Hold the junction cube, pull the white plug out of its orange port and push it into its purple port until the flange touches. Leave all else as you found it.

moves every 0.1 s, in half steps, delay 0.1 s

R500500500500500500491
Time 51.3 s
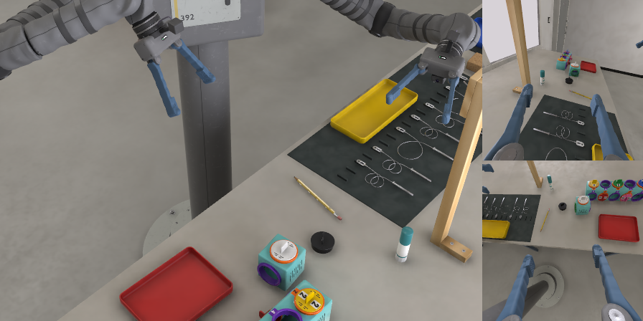C544 R470738539549582469449498414124e361714547 L597756548448530420417503556124e598770668

R505500494501500499500 L493502493
R513502482501502496483 L481506483503502500500
R530502463502504491500 L460512464507504501500
R546502442503504487492 L438518443510504501500
R559500424505506483500 L420522427513504501500
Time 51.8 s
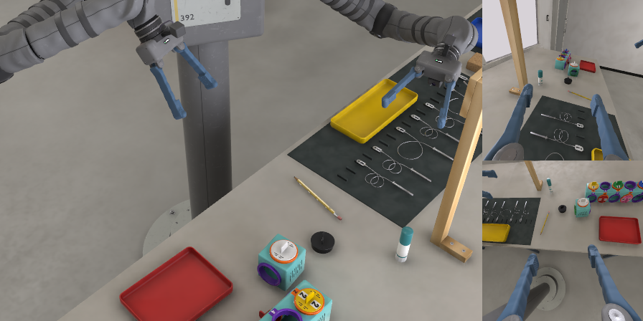C544 R473738535551581469447501415102e362716546 L593757544447532422418502557124e599770667

R566500414505506483493 L408524416513506501500e508504427
R569498409505508486500 L404524412511506499500e502508416
R571498408504508490493 L401524410510504501500
R571498408504508493500 L401524410508504499500
R571498408504508496493 L401526410507504498500
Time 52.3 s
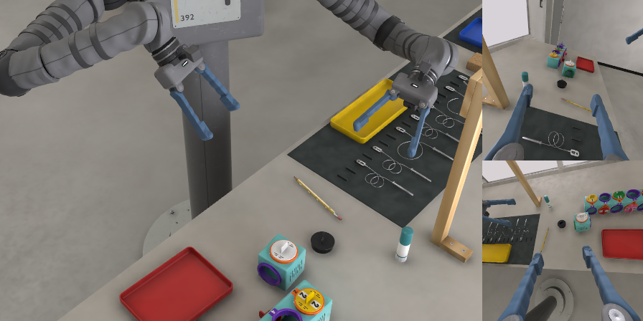C544 R487738516557577470444510418085e371721541 L573762526444539427420496560124e600771651

R571502408504510501500 L404528410505502497500
R569506409504510504493 L404530410505502497500e463522403
R567510412505512510500 L404532410504500496500
R565514411505512512493 L402536411502500494500
R564520412505512515500 L405542411502500494500
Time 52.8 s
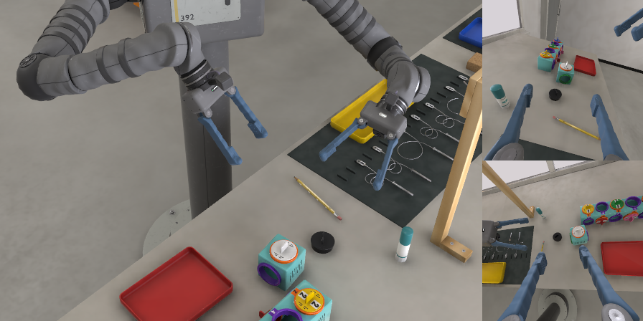C544 R501739497553580470438512422067e389719534 L552769507443543430421496561124e595774631

R564528415504512517497 L407546412500500494500
R559536421503512518500 L411550413500500494500
R555542426503512521500 L416554417500498494500e430520428
R546538439503512518500 L431548431500498494500e438516440
R535530454501510514500 L447540448500498494500e451514456
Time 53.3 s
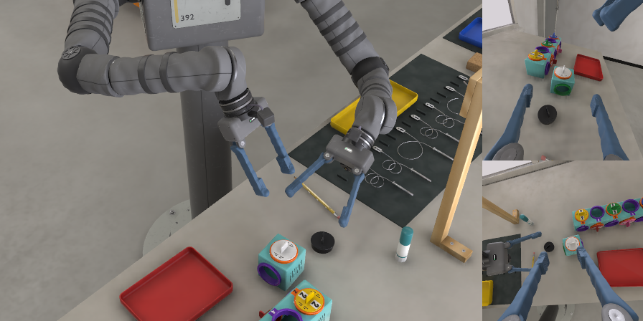C544 R514746479539587471431506428062e413712531 L533779489445546431421498562124e583777613

R521518470499506510500 L468524469
L484514485
hold
R500500500
hold
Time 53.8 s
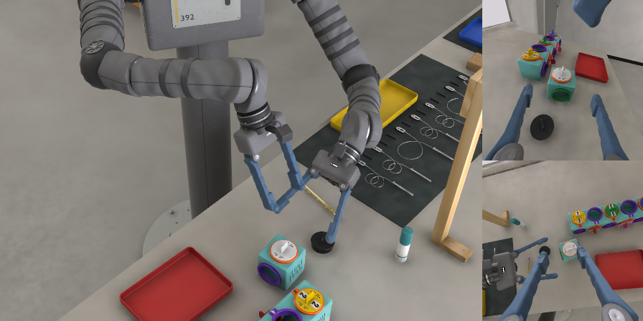C544 R517749474533590470428503430062e425710532 L528783484446547430421500561124e576779607

hold
L494506492500500500490
L486514482500500500484
L475526468
L469536457
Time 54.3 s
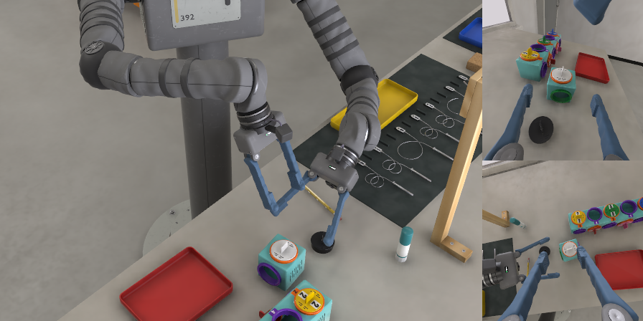C544 R517749474533590470428503430062e424710532 L526784482446547430421500561123e575779606

L464542450
L464542450
L466538454
L471532461
L478522470
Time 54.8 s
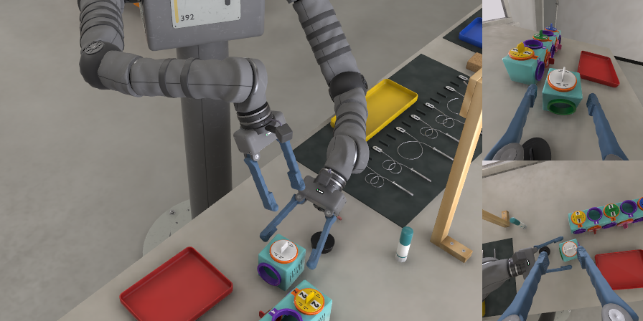C544 R517749474533590470428503430062e424710532 L519793472446547430421500561108e566779599

L484514478
L491508489
hold
hold
L500502500500500500460
L500500500500500500460
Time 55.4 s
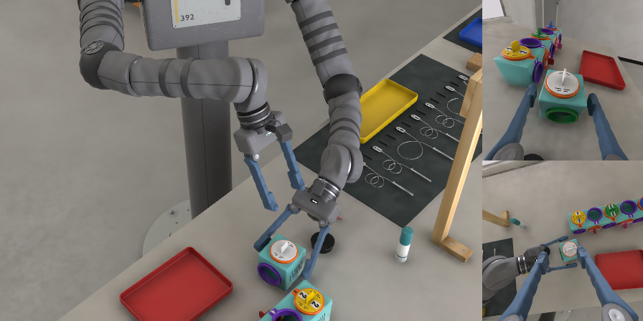C544 R517749474533590470428503430062e424710532 L516795468446547430421500561108e562778596

L500500500500500500460
L500500500500500500460
L500500500500500500460
L500500500500500500490
L500500500500500500490
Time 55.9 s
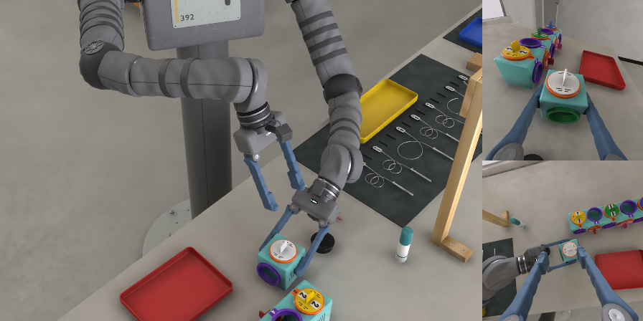C544 R517749474533590470428503430062e424710532 L516795468446547430421500561075e562778596

L500500500500500500490
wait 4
L500492500
L501480501500502500500
L506458502501506499500
L509438505500510497500e523472483
L515422508501516496500e533460478
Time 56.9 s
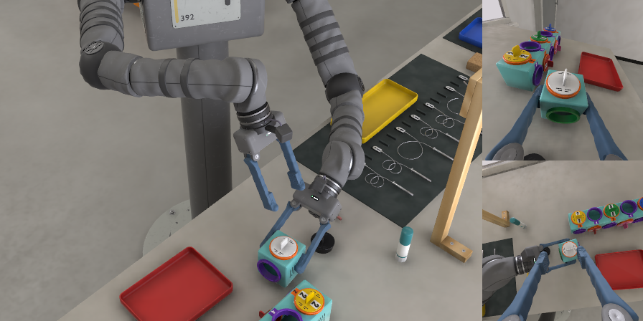C544 R517749474533590470428503430062e424710532 L517791468445547431422501563075e563777595

L518418510501518496500
L519430512501518496500
L516450509500514497500
L509472505
L504488501500504500500
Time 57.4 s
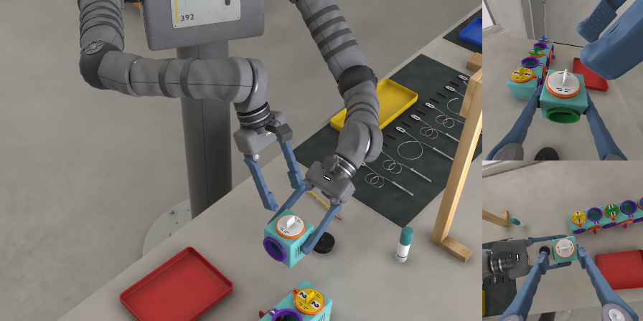C544 R517749474533590470428503430062e424710532 L520777470439549438430502571075e570769591

hold
hold
hold
R503506497500500500485
R505514494500500500482
R511526491500498500500
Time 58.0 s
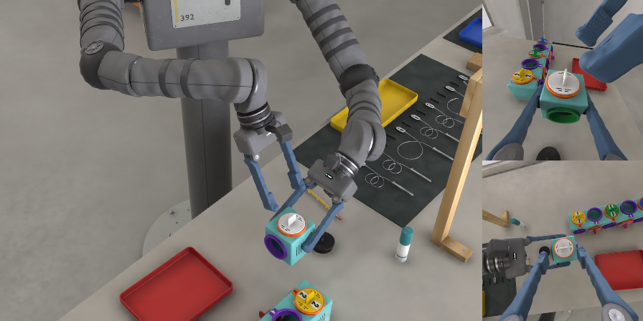C544 R518750474533590470428503430060e424710532 L520776470438549438430502572075e571768590

R513534488
R515538486
R515536486499498499500
R511530488
R508526491
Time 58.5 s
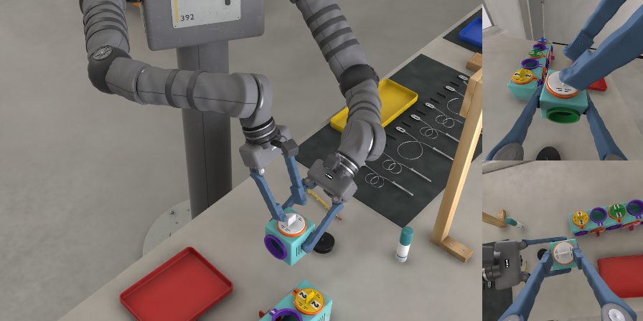C544 R520757471533589470429503429044e428713533 L520776470438549438430502572075e571768590

R508520494500500500500
R507514495
hold
R501504499
hold
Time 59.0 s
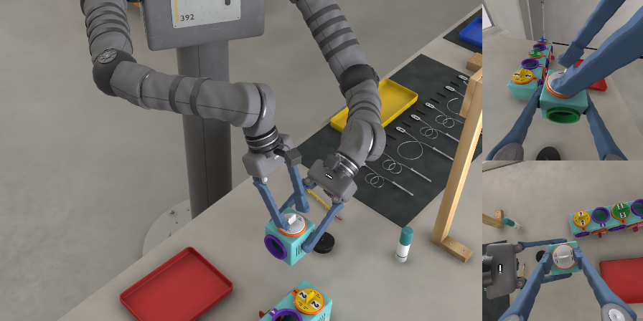C544 R522760470533589470429503429044e430715533 L520776470438549438430502572075e571768590

R500500500500500500460
R500500500500500500460
R500500500500500500460
hold
hold
R500500500500500500472
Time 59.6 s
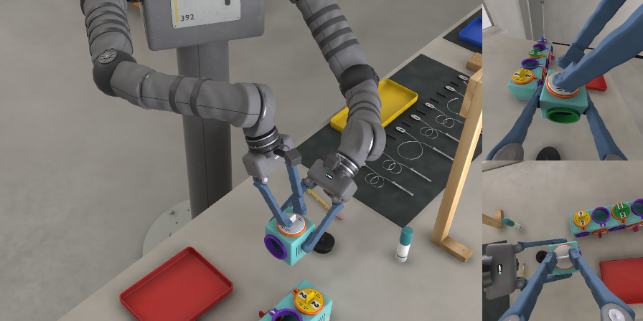C544 R521761470533589470429503429023e430716533 L521776470438549438430503572075e571768590

L500500500
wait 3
R501496501
R500490503
R499480501
R499468501501500499500
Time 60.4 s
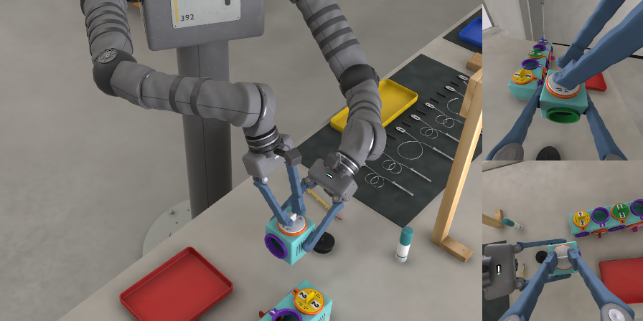C544 R522760470533589470429502429022e430715533 L521776471438549438430503572075e571768590

R497456497504500496500 L500502500499500501500
R491454495509502490500 L500494500496502504500
R485458487517504483500 L501486499489504509500
R479462481524504476500 L503480500485506514500
R476470479528504471500 L503476500481506518500
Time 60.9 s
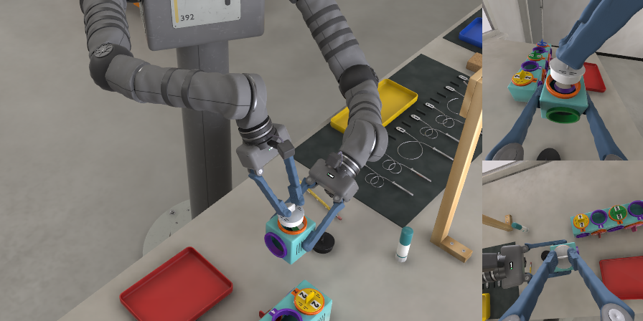C544 R520752469539589475429512431022e429712533 L521775471436545438431503573075e571768591

R475478480529504467500 L503474500480506520500
R473484482530504466500 L503474500480506520500
R473490482532506464500 L503472500480508520500
R475492483530506463500 L503474500480508520500
R475494483529506464500 L503472500480508520500
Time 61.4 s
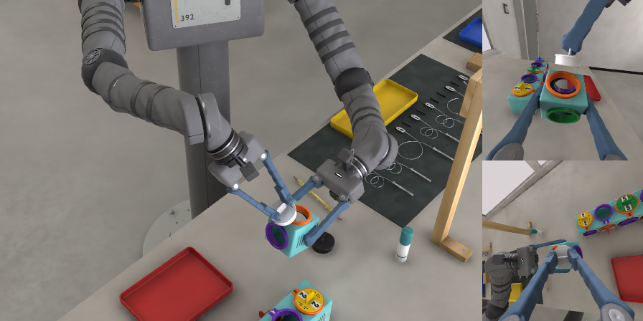C544 R515747465559580493433544439022e425714532 L521769471428526436435504576075e569772593

R475496483527504463500 L503472500480506520500
R477496487527504463500 L504472501480506520500
R481502491529504461500 L503472503480508520500
R483504493527504463500 L501472501480508520500
R490510496525502466500 L503474500483506517500
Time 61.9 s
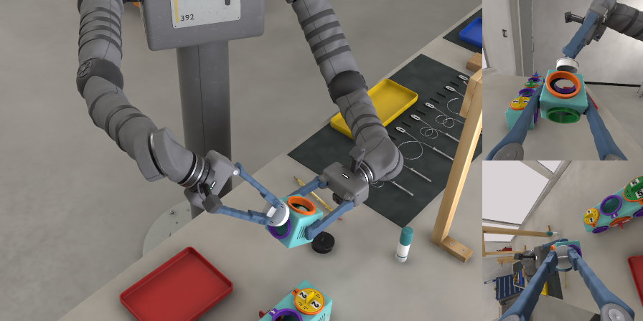C544 R510747462579561505448572454022e421720532 L522763471422506438439506579075e565775593

R497510500521502470500 L503478500484504515500
R504510504513502479500 L503484500488504511500
R506508505508502488500 L500492500
hold
R501502501503500497500
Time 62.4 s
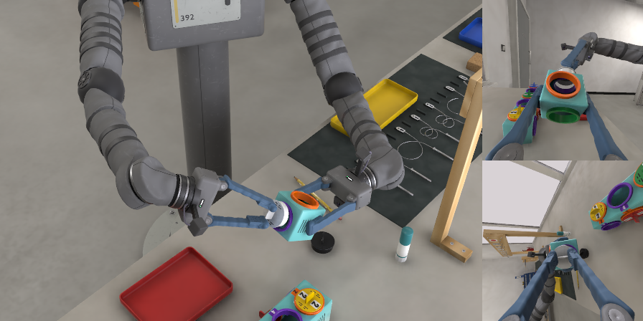C544 R509749463588546510461584463022e421726533 L522760471420493441441508580075e562775591

hold
hold
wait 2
R499500499
R496500496
R494504495501500499500
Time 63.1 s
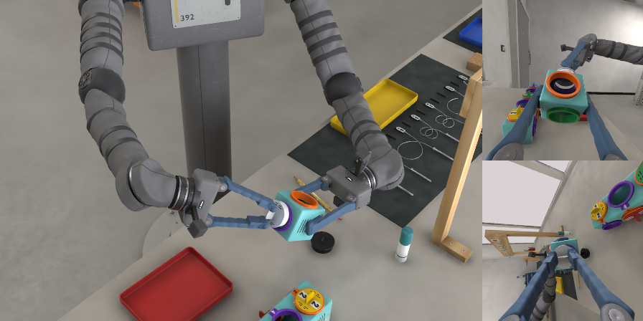C544 R509749463589545511462585464022e421727533 L522760471420493441441508580075e562775591

R496506496503500497500
R499508499
R501508501503500497500
R503508503
R507508504
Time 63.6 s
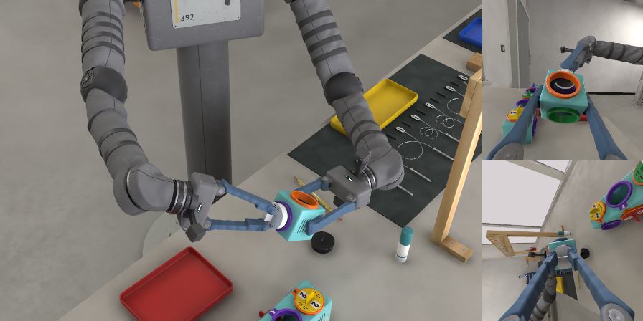C544 R509750462589543512463586465022e422726533 L522760471420493441441508580075e562775591

R509508505
R510508506
R509508508
R507506507
R507506507
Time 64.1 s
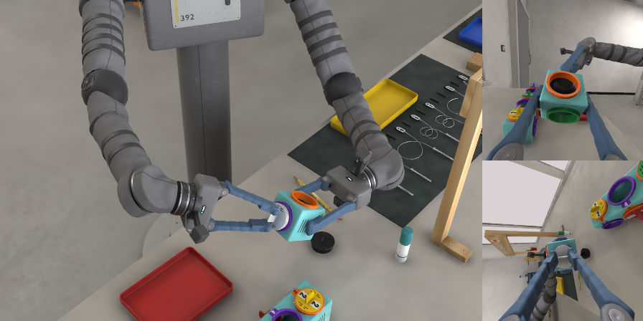C544 R511752463590543512463586466022e422728533 L522760471420493441441508580075e562775591

R510506506
R510508506
R512508508
R510510509
R499498499 L499498499
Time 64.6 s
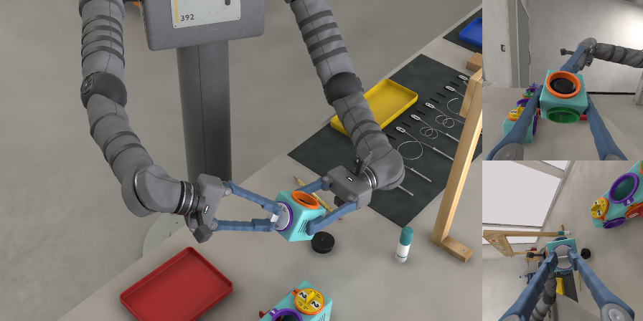C544 R512753464590543511463586466022e421730534 L522760471420494441441508580075e562775591

hold
hold
R500500500 L500500500
hold
hold
R506506505
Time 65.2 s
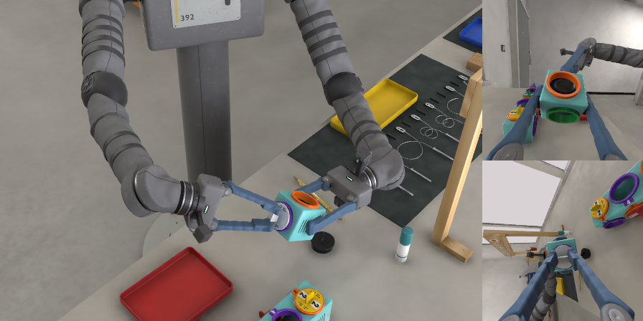C544 R512752464590543512463586466022e422730533 L522760471420493441441508580075e562775591

R510510509
R518514513
R521516516500498500500
R524516518
R522514517
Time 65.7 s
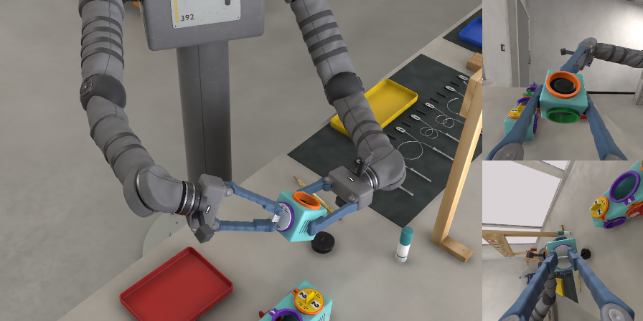C544 R513754465590542511463586466022e421732534 L523761471419494441441508580075e563775592

R513508512
R503500503
R494494498
R488490492
R490492494
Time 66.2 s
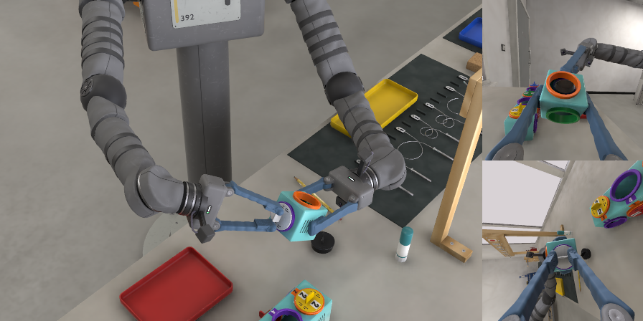C544 R513754465590542512464586465022e421731534 L523761471420494441441508580074e562775592

R494494495
hold
hold
hold
R499498499500500500523
hold
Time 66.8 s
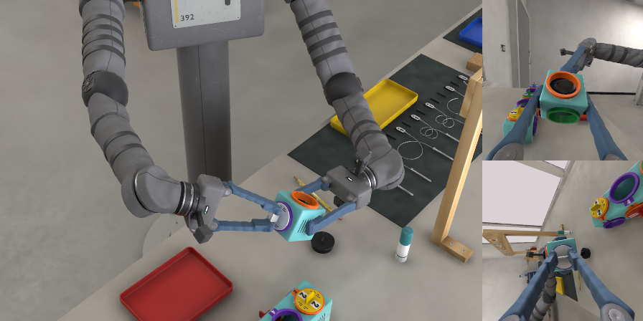C544 R512753464590543512463586465022e422729533 L522760471420494441440508580074e562775591

hold
hold
hold
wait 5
R490496499500500500503
R477490501500500500535 L499502499501498499500
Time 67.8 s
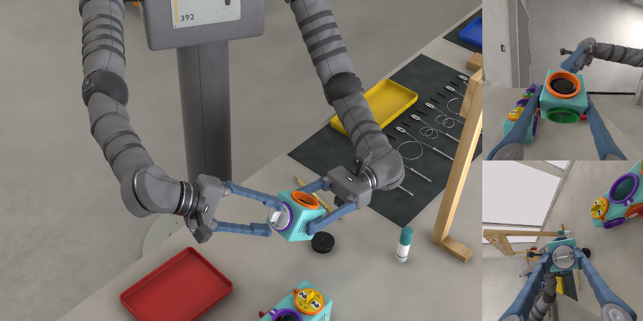C544 R512752464590543512463586465045e422729533 L522760471420494441441508580074e562775591

R458476508 L497508497507496495500
R443464516500500500540 L493520496514492491500
R431452530500500500540 L488536495522488484500
R427444540500500500540 L486552495529482480500
R431444545 L484564494532480475500
